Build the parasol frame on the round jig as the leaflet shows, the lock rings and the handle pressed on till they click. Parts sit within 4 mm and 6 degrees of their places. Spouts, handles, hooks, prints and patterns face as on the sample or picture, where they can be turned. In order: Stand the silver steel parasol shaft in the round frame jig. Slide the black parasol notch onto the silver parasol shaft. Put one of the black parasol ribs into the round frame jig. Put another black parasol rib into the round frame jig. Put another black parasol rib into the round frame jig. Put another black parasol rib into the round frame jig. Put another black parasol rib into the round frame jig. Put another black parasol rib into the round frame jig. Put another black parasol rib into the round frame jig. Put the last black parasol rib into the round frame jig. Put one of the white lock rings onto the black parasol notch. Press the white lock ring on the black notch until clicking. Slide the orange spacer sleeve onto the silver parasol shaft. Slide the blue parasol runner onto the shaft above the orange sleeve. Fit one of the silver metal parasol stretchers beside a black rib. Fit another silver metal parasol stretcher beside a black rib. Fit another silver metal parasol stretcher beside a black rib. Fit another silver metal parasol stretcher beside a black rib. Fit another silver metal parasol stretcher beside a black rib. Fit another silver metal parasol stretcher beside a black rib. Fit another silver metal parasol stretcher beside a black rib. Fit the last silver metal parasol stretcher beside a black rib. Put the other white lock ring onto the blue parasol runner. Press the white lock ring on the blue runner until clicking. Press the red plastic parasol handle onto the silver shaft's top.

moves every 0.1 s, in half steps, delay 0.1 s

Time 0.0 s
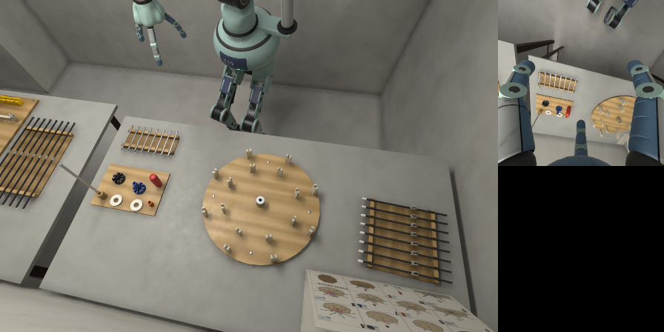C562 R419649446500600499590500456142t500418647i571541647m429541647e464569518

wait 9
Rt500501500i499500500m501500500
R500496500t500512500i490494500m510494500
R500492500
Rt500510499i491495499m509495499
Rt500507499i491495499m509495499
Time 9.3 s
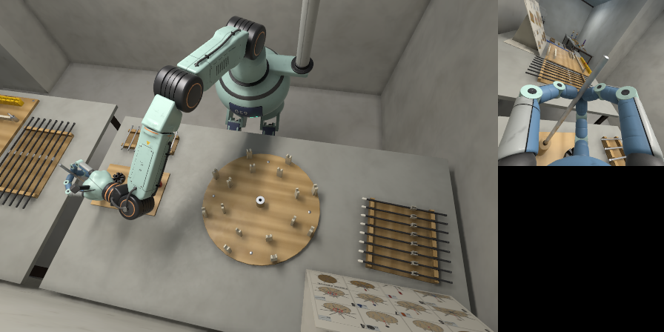C562 R354684346410501543543501590006t500486633i507506632m492506632e446636383

hold
Rm507494495
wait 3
R500498500
R500492500
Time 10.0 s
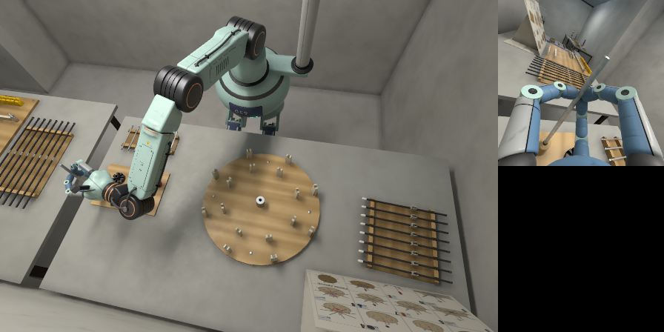C562 R354684346410501543543501590005t500487633i507506632m493505632e446636383

R500484500i494493495m506493494
R500472500
R500464500
R500460500i493495494m507495494
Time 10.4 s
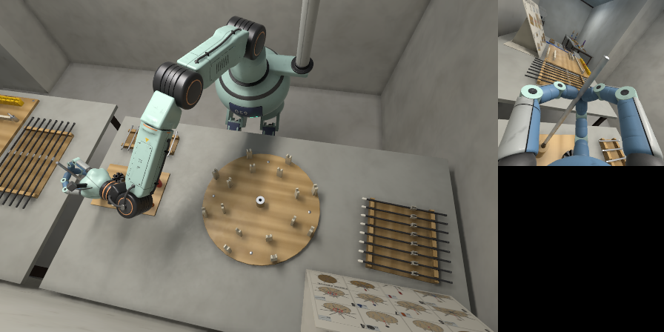C562 R354679346410501543543501590005t500486633i507505632m493505632e446634383

R500462500
R500470500
R500480500
hold
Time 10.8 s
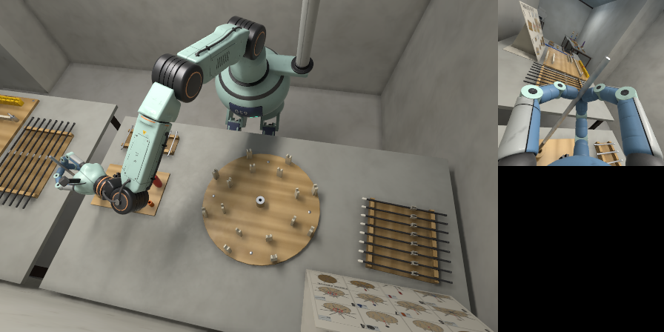C562 R354672346410501543543501590005t500486633i507506632m493505632e447628385

hold
hold
R518486499500498500500
R544474498498494499500
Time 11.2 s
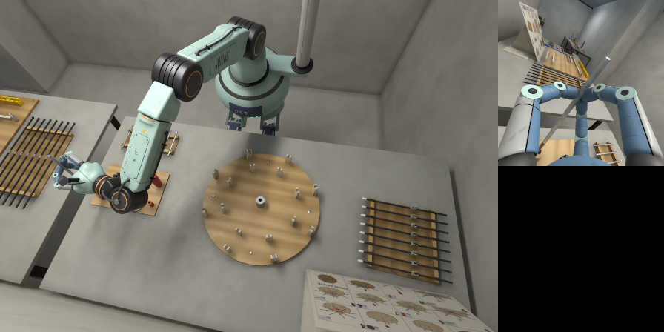C562 R354671346410501543543501590005t500486633i507506632m493505632e447628385

R581476496498490496500
R610486493498486493500
R623492493499484492500
R630494493498482493500
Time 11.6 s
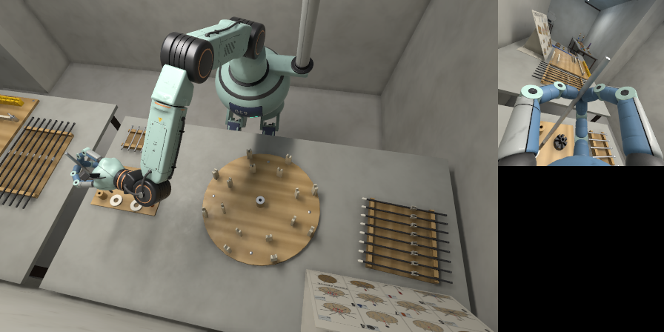C562 R373667344406504534534501594005t500486633i507506632m493505632e456615387

R628496494498484493500
R628498494499484494500
R629498492500484497500
R629496492500484497500
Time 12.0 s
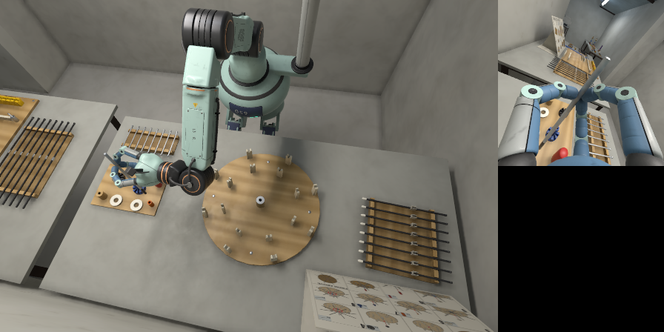C562 R401666342403508521521500598005t500486633i507506632m493505632e471602391

R630496493500482497500
R630498493498482499500
R630498493497482500500
R630498491499482502500
